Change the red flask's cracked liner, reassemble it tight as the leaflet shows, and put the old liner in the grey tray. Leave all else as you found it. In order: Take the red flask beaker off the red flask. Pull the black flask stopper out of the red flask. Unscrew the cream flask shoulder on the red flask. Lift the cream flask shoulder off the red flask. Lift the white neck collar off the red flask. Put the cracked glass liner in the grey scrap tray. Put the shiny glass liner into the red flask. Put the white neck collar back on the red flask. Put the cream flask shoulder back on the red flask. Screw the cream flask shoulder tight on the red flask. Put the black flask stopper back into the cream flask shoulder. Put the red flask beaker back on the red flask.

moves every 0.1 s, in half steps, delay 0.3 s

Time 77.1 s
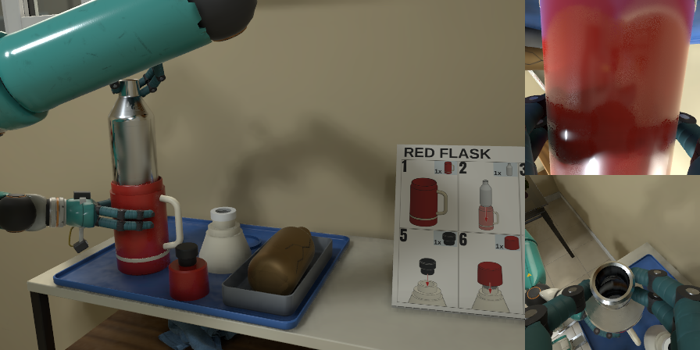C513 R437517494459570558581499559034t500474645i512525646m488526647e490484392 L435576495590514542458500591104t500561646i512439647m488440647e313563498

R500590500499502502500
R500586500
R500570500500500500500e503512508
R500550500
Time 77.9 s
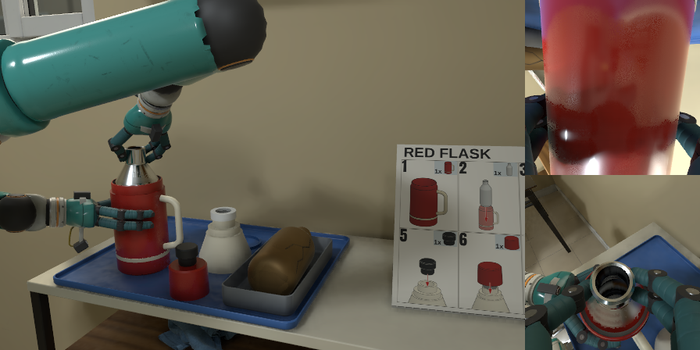C513 R437548494458570558581500559034t500474645i512525646m488526647e492491394 L435576495590514542458500591104t500561646i512439647m488440647e313563498

R501506498
Rt500532486
R501508498t500525491i500480493m500478492
R503506500t500509498i500493498m500492498
R503502500t500499500i500501500m500501500
Rt500498500i500502500m500502500
Rt500498500i500503500m500503500
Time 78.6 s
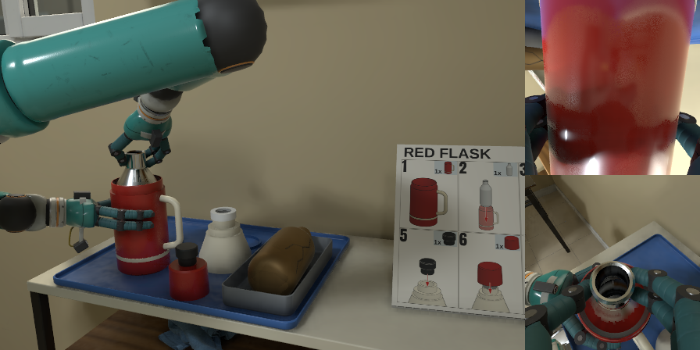C513 R437549494458570558581499559034t500474645i512525646m488526647e493492394 L435576495590514542458500591104t500561646i512439647m488440647e313563498

Rt500497500i500504500m500504500
R500496500t500488500i500513500m500512500
R500474500t500476500i500519500m500519500
R503450500500500497500t500481500m500516500
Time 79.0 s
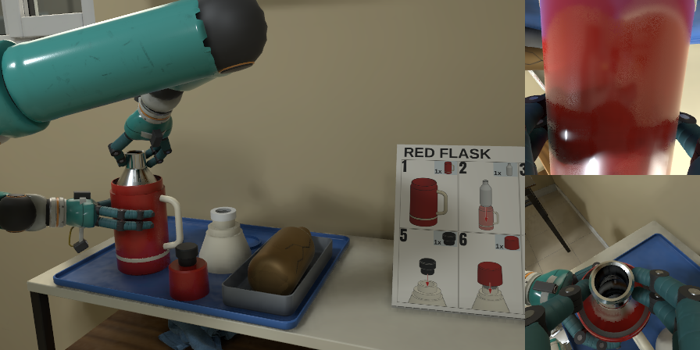C513 R437549494458570558581500559040t500471645i512528647m488528647e493492395 L435576495590514542458500591104t500561646i512439647m488440647e313563498

R517440502497492492500t500491500
R537448503493484483500
R556468506491474477500i500502500
R569490506488468471500t500501500
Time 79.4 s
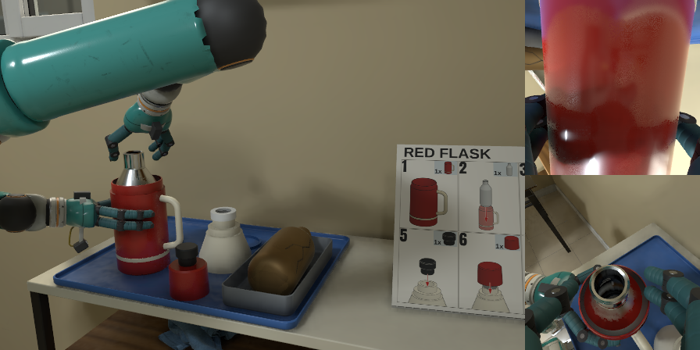C513 R437544494459571558581499559075t500452646i512543647m488544647e492491394 L435576495590514542458500591104t500561646i512439647m488440647e313563498

R575500504485466468500
R577500506486464467500
R577502506488464465500e492490543
R577504506486464464500
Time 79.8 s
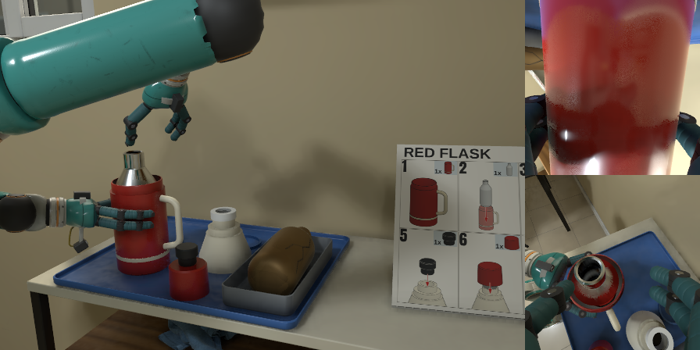C513 R451537494463583543567491574079t500451645i512547647m488547647e492489398 L435576495590514542458500591104t500561646i512439647m488440647e313563498

R573512505486466464500
R567528505485466466500
R557552504484464470500
R546574505482464472500
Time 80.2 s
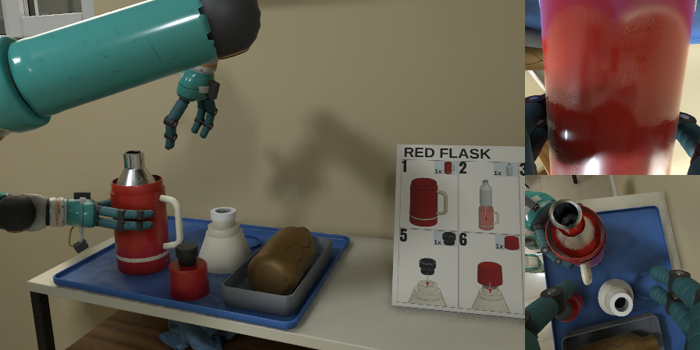C513 R467538494476594525542486590079t500451645i512547647m488547647e490488407 L435576495590514542458500591104t500561646i512439647m488440647e313563498

R527594505483468477500
R513598503484474481500
R506582502488480487500e494522532
R504554501494486492500
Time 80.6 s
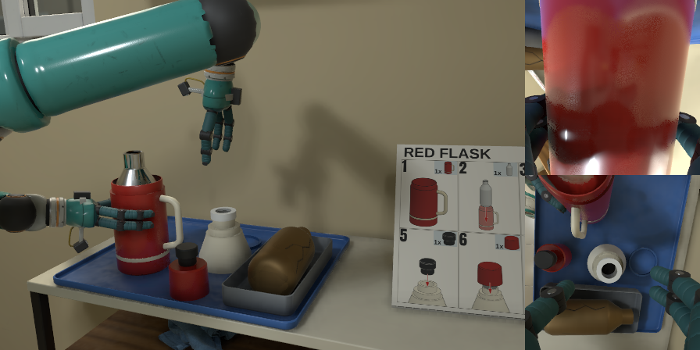C513 R479550495493599509514493599079t500451645i512547647m488547647e489493417 L435576495590514542458500591104t500561646i512439647m488440647e313563498

R502524501498494496500
hold
hold
R500512500t500504500i500496500m500496500
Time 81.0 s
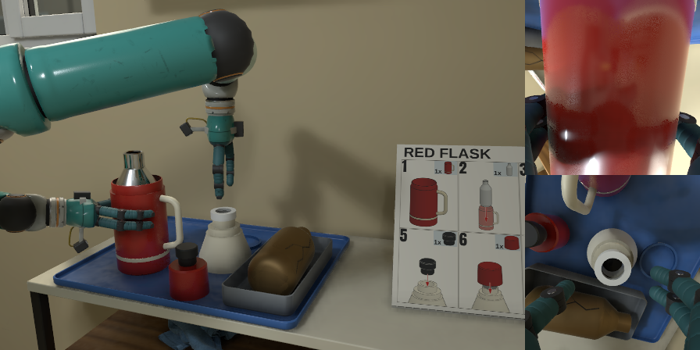C513 R481565495500600500501500600079t500451645i512547647m488547647e488496421 L435576495590514542458500591104t500561646i512439647m488440647e313563498

R502524501t500505500i500495500m500495500
R502530501
R502528501t500503500i500495500m500495500
R500524500t500504500i500495500m500495500
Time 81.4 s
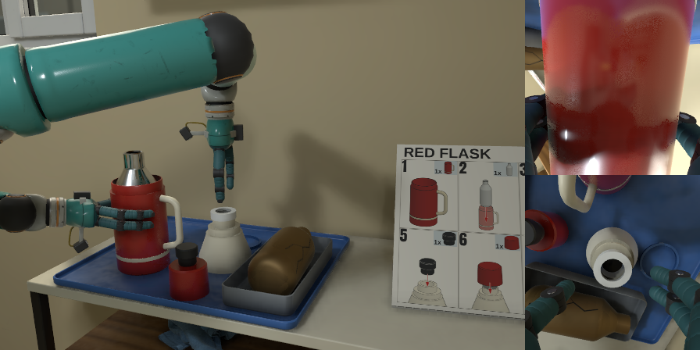C513 R481567495500600500500500600076t500453645i512546647m488546647e488498422 L435576495590514542458500591104t500561646i512439647m488440647e313563498

R500522500t500504500i500495500m500495500
R499522502t500505500i500495500m500495500
R500520500t500505500i500495500m500495500
R500518500t500505500i500495500m500495500
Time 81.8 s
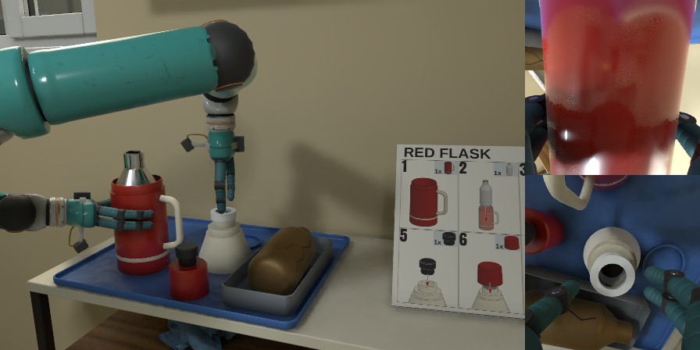C513 R481572495500600500500500600067t500457645i512541647m488541647e488499422 L435576495590514542458500591104t500561646i512439647m488440647e313563498

R500518500t500505500i500495500m500495500
Rt500505500i500495500m500495500
Rt500505500i500495500m500495500
Rt500501500i500499500m500495500
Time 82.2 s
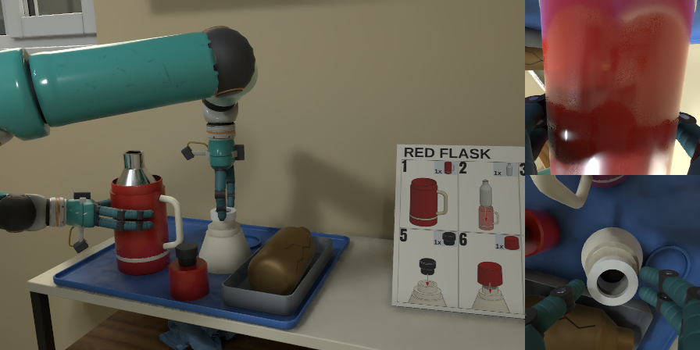C513 R481577495500600500500500600054t500463645i512535647m488535647e488502423 L435576495590514542458500591104t500561646i512439647m488440647e313563498

Rt500501500i500499500m500499500
Rt500508499i500494499m500495499
Rt500515496i500489497m500490497
Rt500519495i500485497m500486497
Ri500486497m500487497
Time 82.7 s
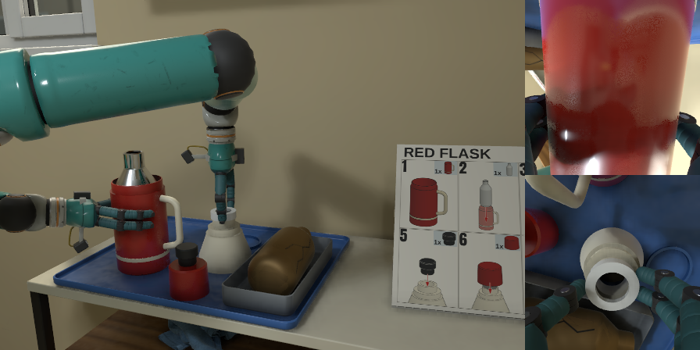C513 R481578495500600500500500600049t500465646i512532647m488531647e488502423 L435576495590514542458500591104t500561646i512439647m488440647e313563498

Rt500518496i500485497m500486497
hold
hold
R500482500
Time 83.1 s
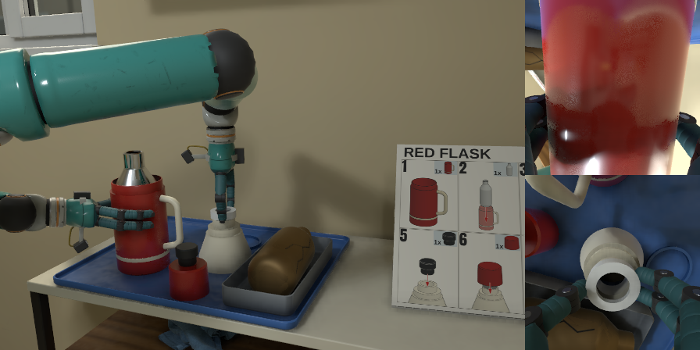C513 R481578495500600500500500600046t500468645i512531647m488530647e488502423 L435576495590514542458500591104t500561646i512439647m488440647e313563498

R500462500
R500434500
R497416500e494460495
R496402502
R497400500
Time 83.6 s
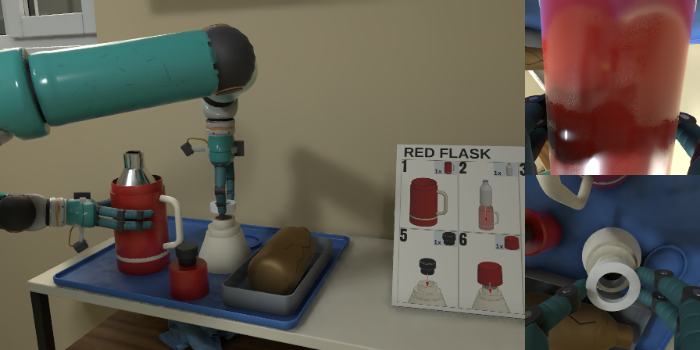C513 R481570495501600500500500600045t500468645i512531647m488530647e488499422 L435576495590514542458500591104t500561646i512439647m488440647e313563498

R493402499
R484402500
R462412499
R438430499e484464513
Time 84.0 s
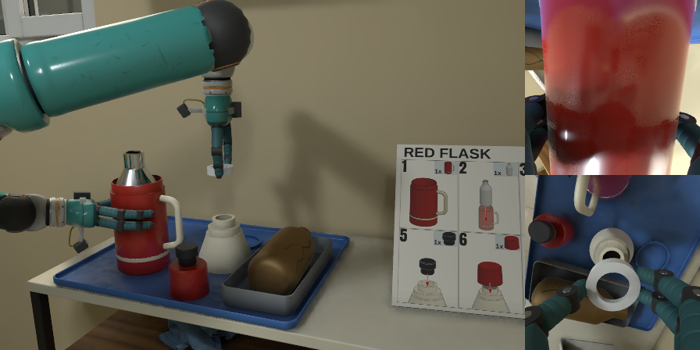C513 R480549495500600501500499600045t500468645i512531647m488530647e487491421 L435576495590514542458500591104t500561646i512439647m488440647e313563498

R418460498
R405486497497500500500
R401500499
R406506498
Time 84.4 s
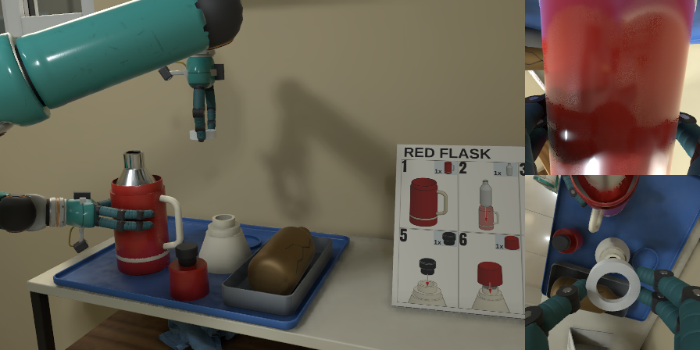C513 R468534495500600501501499600045t500468645i512531647m488530647e484484423 L435576495590514542458500591104t500561646i512439647m488440647e313563498

R429506500
R453504499
R477502499
hold
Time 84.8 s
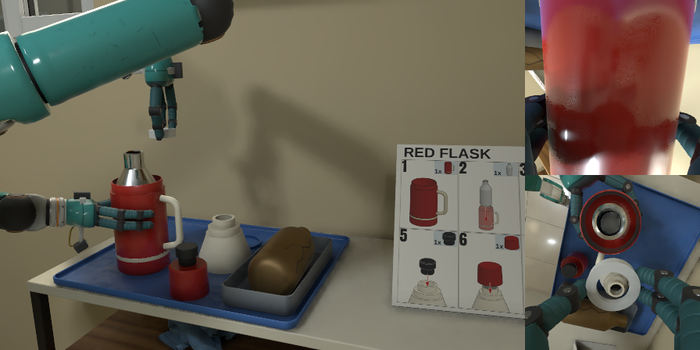C513 R448535495501600500501500600045t500468645i512531647m488530647e480483428 L435576495590514542458500591104t500561646i512439647m488440647e313563498

hold
hold
R486510501e496496502
R470518501500500503500
R463522500502498504500
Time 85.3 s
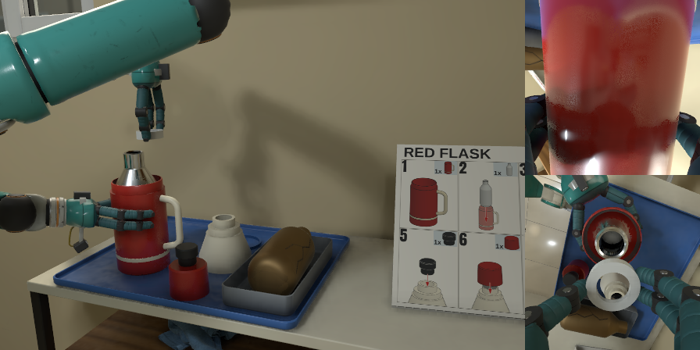C513 R445535494500600500501500600045t500468645i512531647m488530647e480483429 L435576495590514542458500591104t500561646i512439647m488440647e313563498

R464526498502500504500
R473522501
R484522500
R494520500
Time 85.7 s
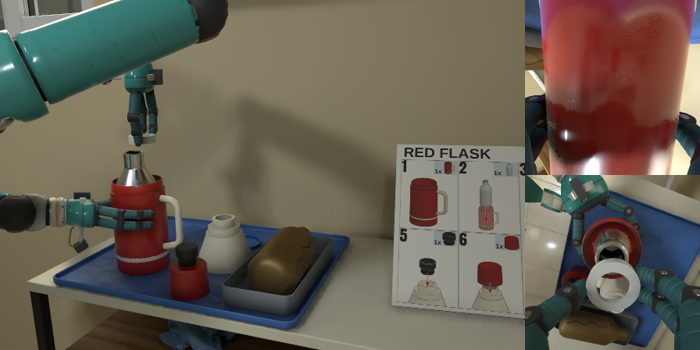C513 R439539495498600501500499600045t500468645i512531647m488530647e479483431 L435576495590514542458500591104t500561646i512439647m488440647e313563498

R498516499
R500516500
R500516500
hold
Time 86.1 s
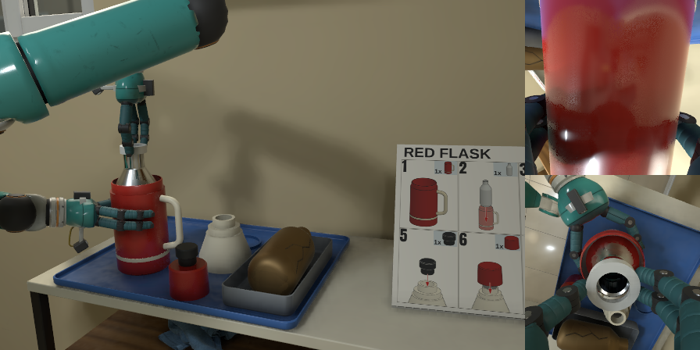C513 R436543495498600501501499600045t500468645i512531647m488530647e479485432 L435576495590514542458500591104t500561646i512439647m488440647e313563498

hold
Rt500514497i500489498m500489498
R502502501t500505499i500496499m500496499
Rt500499500i500501500m500501500
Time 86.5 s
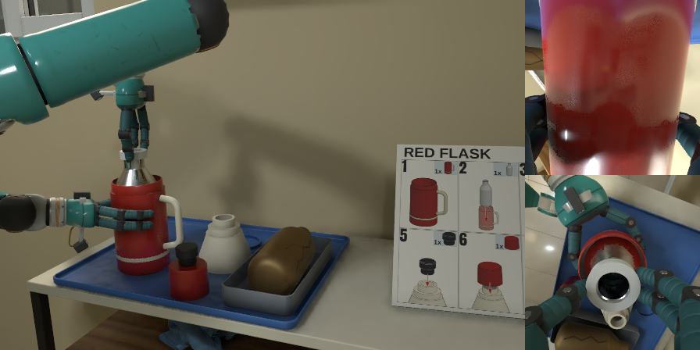C513 R436545495498600502500498600045t500468645i512531647m488530647e479486432 L435576495590514542458500591104t500561646i512439647m488440647e313562498

Rt500498500i500502500m500502500
Rt500497500i500503500m500503500
R501496498t500496500i500504500m500504500
R503474500500498500500t500488500i500512500m500512500
R507452501500494500500t500482500i500519500m500520500
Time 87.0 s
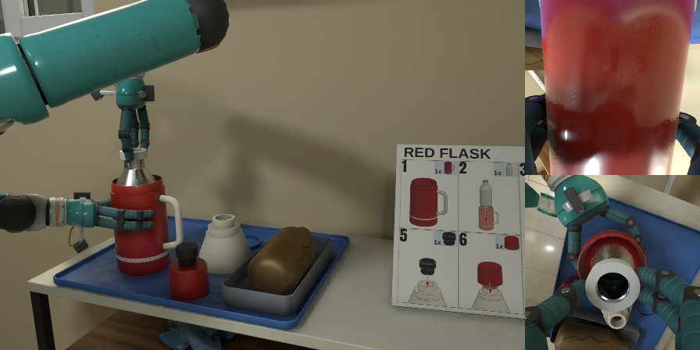C513 R436545495498600501500499600049t500466646i512532647m488531647e479486433 L435576495590514542458500591104t500561646i512439647m488440647e313563498

R527456502500482500500t500484500
R550474501500468500500
R568492501501456498500e517502475
R578498501501448498500t500499500e518504473
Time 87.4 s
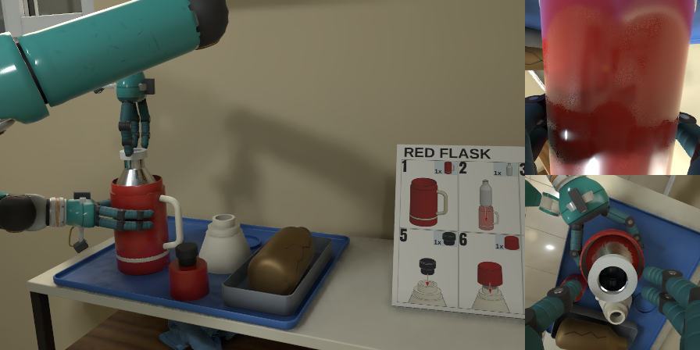C513 R437538495498600501497499600078t500452646i512547647m488546647e479484431 L435576495590514542458500591104t500561646i512439647m488440647e313563498

R580502503501446498500
R580502503501446498500
R580506503501446498500
R577512503503446497500
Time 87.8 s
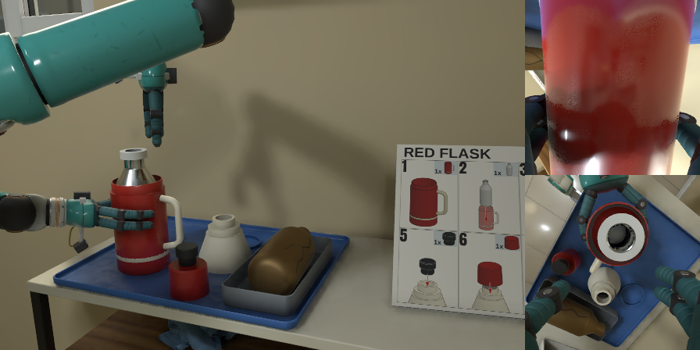C513 R452537494498600500464499593090t500446646i512553647m488553647e483485426 L435576495590514542458500591104t500561646i512439647m488440647e313563498

R572524502503446497500
R564540502501448498500
R551566502501450498500e511524491
R538586501501452498500e509530492
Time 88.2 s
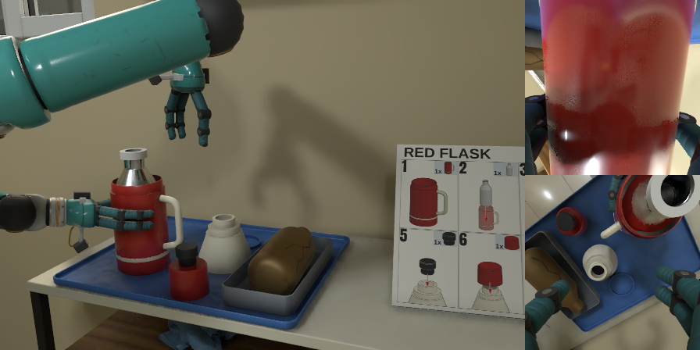C513 R467538495499600501434499575090t500446646i512553647m488553647e485488423 L435576495590514542458500591104t500561646i512439647m488440647e313563498

R524600500501458498500e510538498
R511600502501468498500e507540501
R504584501501476498500e505534504
R504552501501484498500
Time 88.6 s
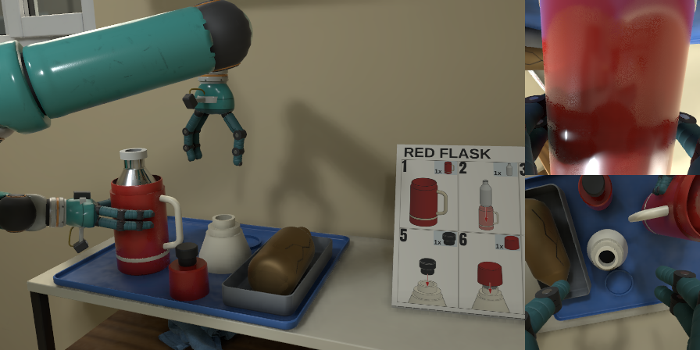C513 R479551495499600500411499546090t500446646i512553647m488553647e487494421 L435576495590514542458500591104t500561646i512439647m488440647e313563498

R501528498
R500510500500498500500
hold
hold
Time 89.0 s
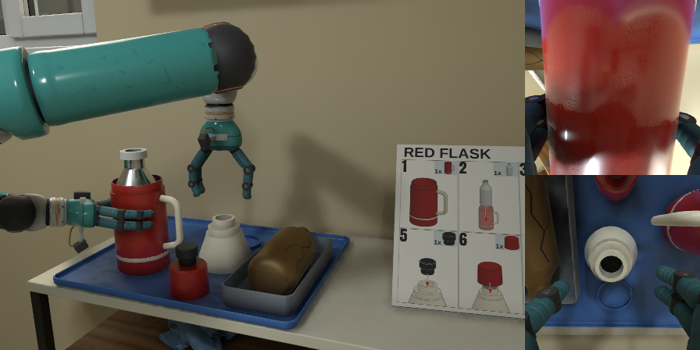C513 R481569495500600500404500527090t500446646i512553647m488553647e488501421 L435576495590514542458500591104t500561646i512439647m488440647e313563498

R500516500t500505500i500496500m500496500
R503530500t500506500i500495500m500495500
R503538500i500495500m500495500
R503536500i500495500m500495500
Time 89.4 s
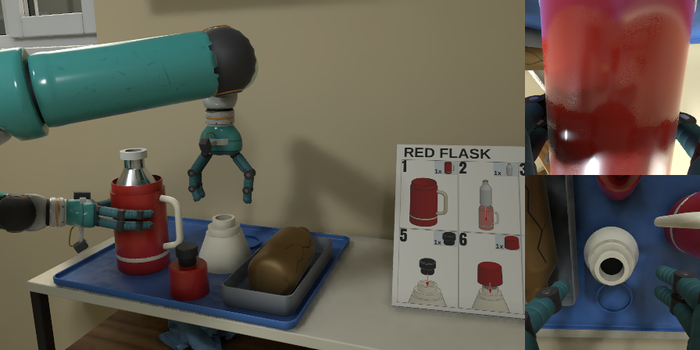C513 R481570495500600501404500527089t500446646i512552647m488552647e488501421 L435576495590514542458500591104t500561646i512439647m488440647e313563498

R500532500i500495500m500495500
R500530500t500501500i500495500m500495500
R500528500t500502500i500495500m500495500
R500530500t500503500i500495500m500495500
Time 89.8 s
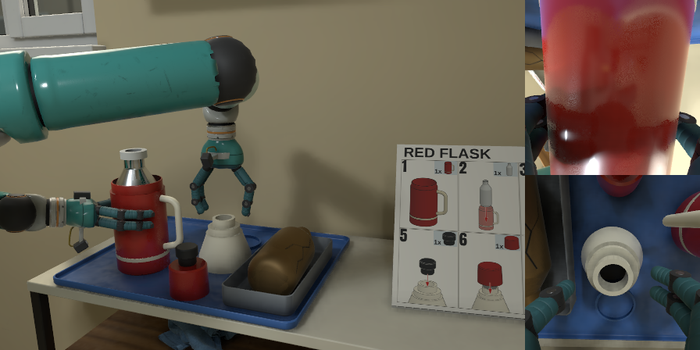C513 R481578495500600500404500527078t500451646i512546647m488546646e489505422 L435576495590514542458500591104t500561646i512439647m488440647e313563498

R500526500t500504500i500495500m500495500
R500522500t500504500i500495500m500495500
R502514501t500503500i500495500m500495500
Rt500504500i500495500m500495500
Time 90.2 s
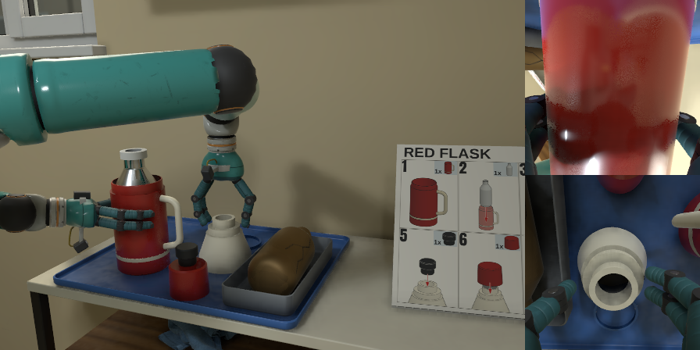C513 R481584495500600500404500527069t500454646i512541647m488540646e489508423 L435576495590514542458500591104t500561646i512439647m488440647e313563498

Rt500505500i500495500m500495500
Rt500506499
Rt500522496i500484497m500485497
Rt500536490i500474493m500474493
Rt500539487i500469491m500470491
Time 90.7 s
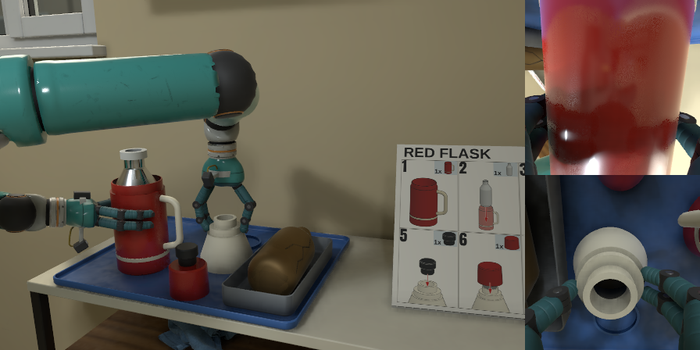C513 R481585495500600500404500527061t500458645i512536647m488536647e488509423 L435576495590514542458500591104t500561646i512439647m488440647e313563498

Rt500540486i500467490m500468490
Rm500468491
Rt500539487
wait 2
R500480500
R500456500500496500500
R500428500500484500500e501462493
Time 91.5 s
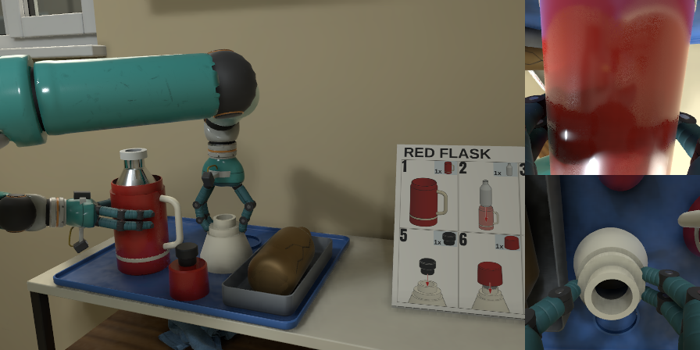C513 R481585495500600500404500527058t500460645i512536646m488536646e488509423 L435576495590514542458500591104t500561646i512439647m488440647e313563498

R498410499500472500500e499454492
R496396499500466500500
R497392500500464500500
R497392500500462500500
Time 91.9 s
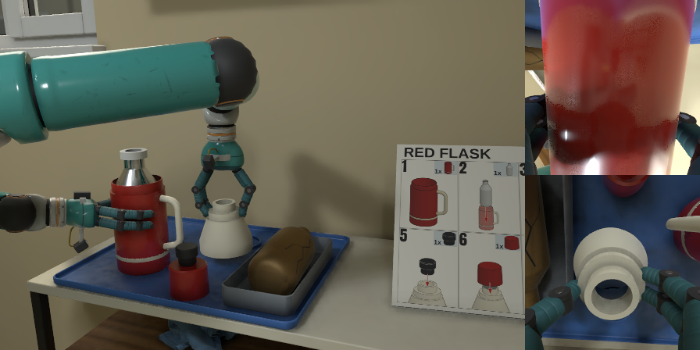C513 R481572495500600500401500516058t500460645i512536646m488536646e489502421 L435576495590514542458500591104t500561646i512439647m488440647e313563498

R497392500500462500500
R496394502500462500500e488458505
R493394502500460500500
R479398500500450500500
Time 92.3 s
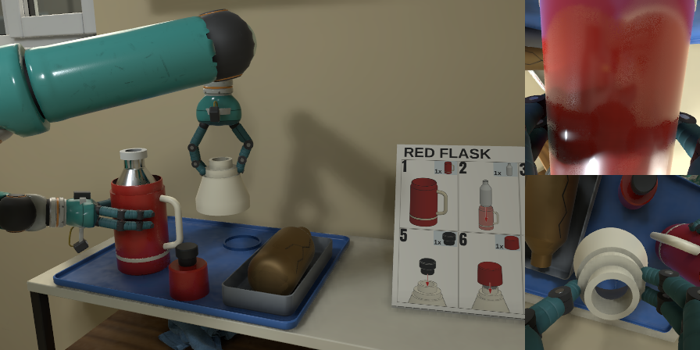C513 R480548494500600501401500489058t500460645i512536646m488536646e488494420 L435576495590514542458500591104t500561646i512439647m488440647e313563498

R462404499500438500500
R440424499501428498500
R422448499501422498500e482476521
R409476498498418499500e482484524
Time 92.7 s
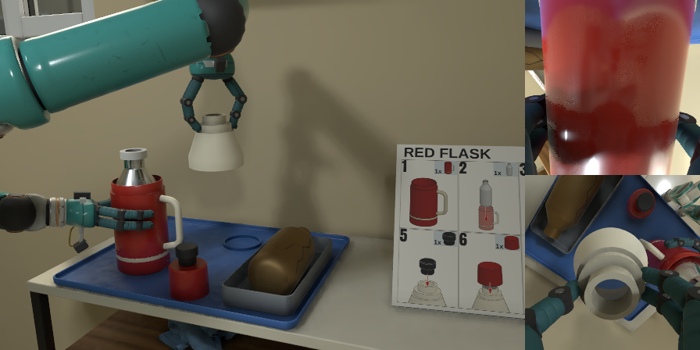C513 R477529495499600501409500459058t500460645i512536646m488536646e485488422 L435576495590514542458500591104t500561646i512439647m488440647e313563498

R401492499500418500500e482492530
R397504501500420500500e483500532
R398508499500420500500e480502536
R412520498500432500500
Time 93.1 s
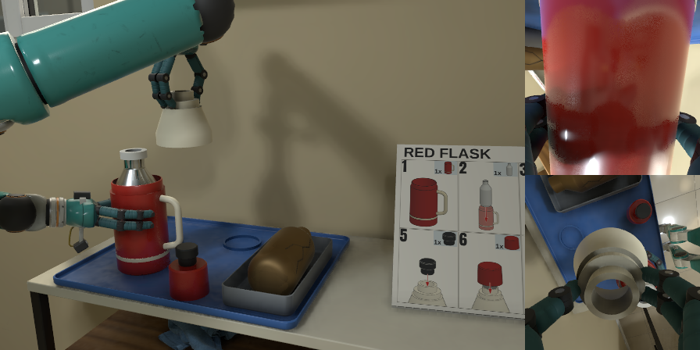C513 R459519494500600500447500415058t500460645i512536646m488536646e481483426 L435576495590514542458500591104t500561646i512439647m488440647e313563498

R435536499500450503500
R466550500500472503500
R489556501
R500552500
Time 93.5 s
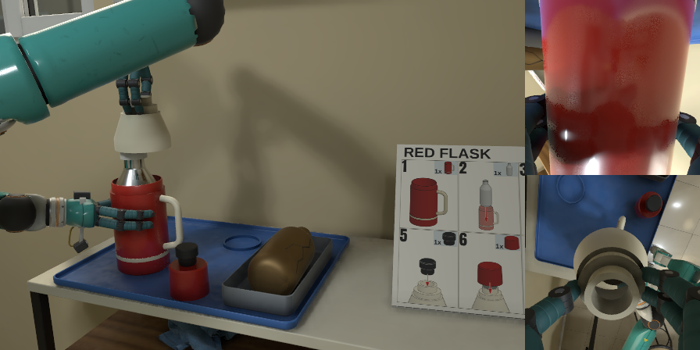C513 R438524495500600500501500400058t500460645i512536646m488536646e477484435 L435576495590514542458500591104t500561646i512439647m488440647e313563498

R500542500
R501522498
R502508501
R502500501
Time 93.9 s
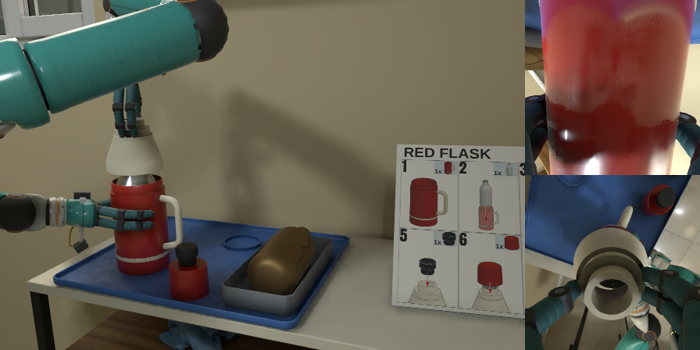C513 R436534495500600500506500400058t500460645i512536646m488536646e479490435 L435576495590514542458500591104t500561646i512439647m488440647e313563498

hold
R500500500
R500508500498500499500
R497516500497500497500
R497520500
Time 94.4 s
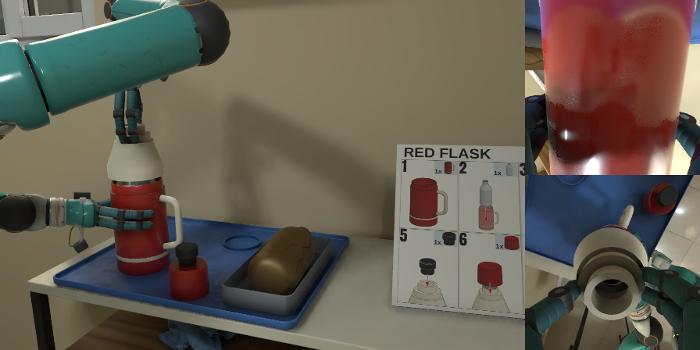C513 R436535495499600500505500400058t500460645i512536646m488536646e479490435 L435576495590514542458500591104t500561646i512439647m488440647e313563498

R500520500498500499500
R500520500e501502498
R500518500
R500510500
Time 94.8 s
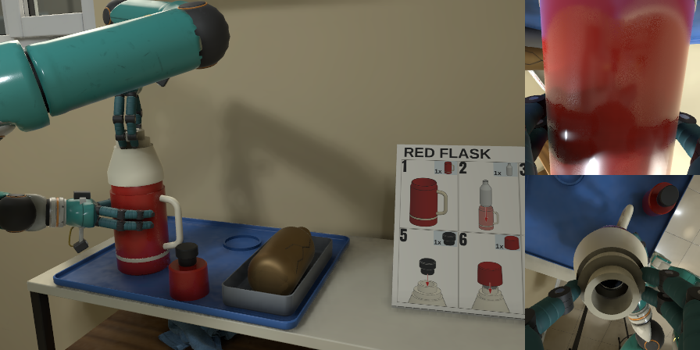C513 R436539495501600499505498400058t500460645i512536646m488536646e479492436 L435576495590514542458500591104t500561646i512439647m488440647e313563498

hold
hold
R500504500500516500500
R499506502500536500500
R499506502500558500500
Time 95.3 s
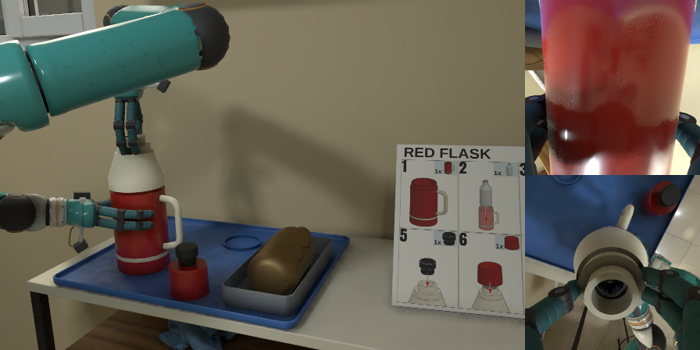C513 R436541495501600498505498400058t500460645i512536646m488535646e479492436 L435576495590514542458500591104t500561646i512439647m488440647e313563498

R500504500500576500500
R502506501500592500500e502490494
R500506503500604500500
R502506501500610500500
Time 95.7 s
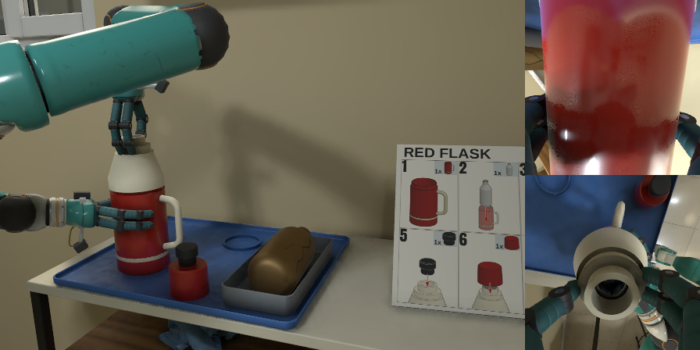C513 R436541495501600498474498403058t500460645i512536646m488535646e479492436 L435576495590514542458500591104t500561646i512439647m488440647e313563498

R502506501500612500500e501488493
R502506501497612500500
R502506501497612500500
R502506501498614499500
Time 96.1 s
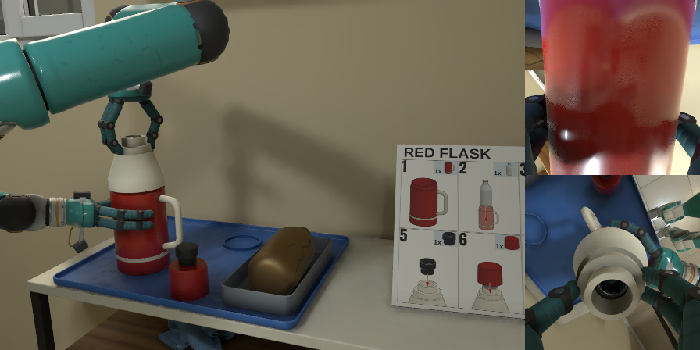C513 R436541495499600499415498448058t500460645i512536646m488535646e479489435 L435576495590514542458500591104t500561646i512439647m488440647e313563498

R500506500498612499500e498484493
R500506500497612500500
R503506500497612500500
R503506500497612500500
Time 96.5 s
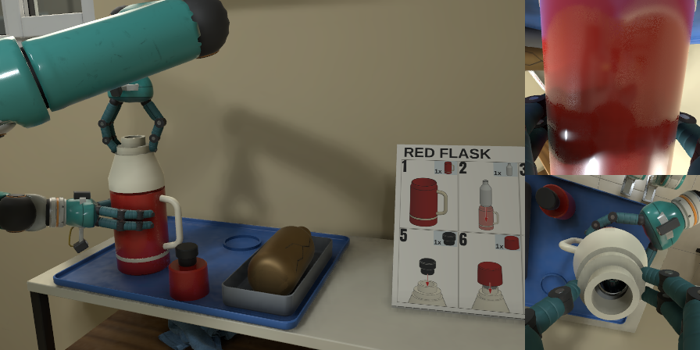C513 R436542495498600500404498527058t500460645i512536646m488535646e479486434 L435576495590514542458500591104t500561646i512439647m488440647e313563498

R501506498498614499500e497484495
R501506498498612499500
R501506498497612500500
R500506500497612500500e494486500
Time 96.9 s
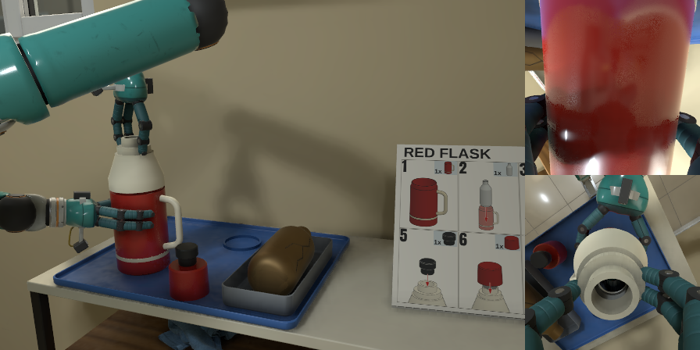C513 R436542495498600501445498583058t500460645i512536646m488535646e479485433 L435576495590514542458500591104t500561646i512439647m488440647e313563498

R500506500497614500500
R498506499497612500500
R498506499497612503500e492484501
R498506499497612503500
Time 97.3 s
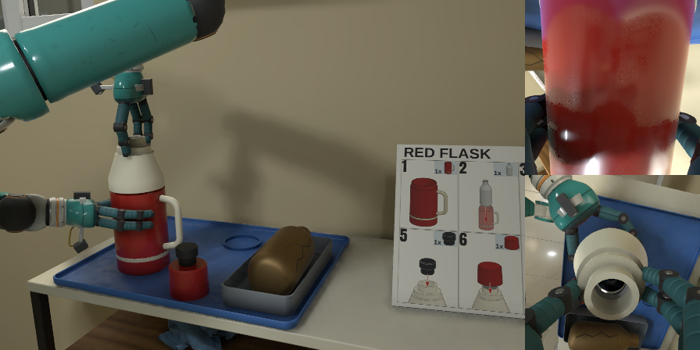C513 R437542495501600503533497594058t500460645i512536646m488535646e477480432 L435576495590514542458500591104t500561646i512439647m488440647e313563498

R498506499496610502500
R500506500496600502500
R500506500499588502500
R500506500500566503500
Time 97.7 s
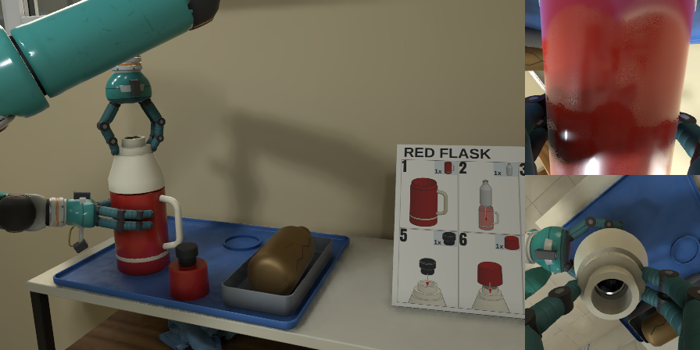C513 R437542495502600502591497540058t500460645i512536646m488536646e476477432 L435576495590514542458500591104t500561646i512439647m488440647e313563498

R500506500500548503500e496492499
R500506500497528503500
hold
R500506500500502503500
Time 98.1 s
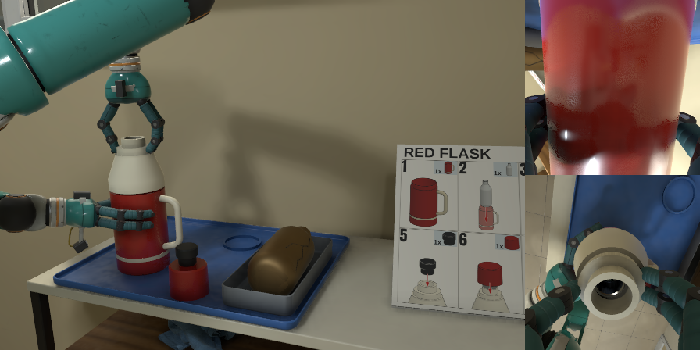C513 R437542494503600501599497485058t500460645i512536646m488535646e474475432 L435576495590514542458500591104t500561646i512439647m488440647e313563498

hold
hold
R500504500t500530493i500475494m500475494
R500502500t500511499i500491499m500491499
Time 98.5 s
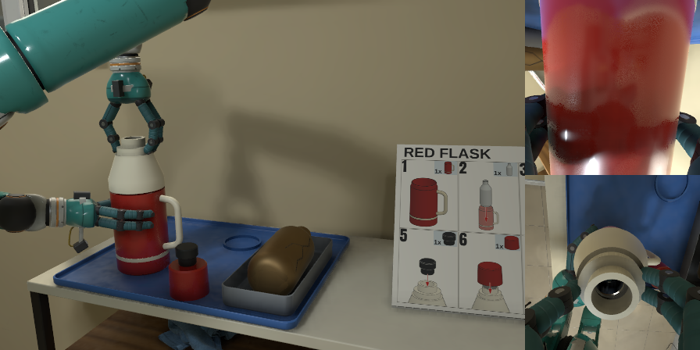C513 R436542494503600500597497477058t500460645i512536646m488535646e474474432 L435576495590514542458500591104t500561646i512439647m488440647e313563498

Rt500499500i500501500m500501500
R499502502500498503500t500498500i500502500m500502500
R499500502499484504500t500497500i500503500m500503500
R500498503498468506500t500497500i500503500m500503500
R502500501499448504500t500495500i500508500m500508500
R500500500502432501500t500497500i500507500
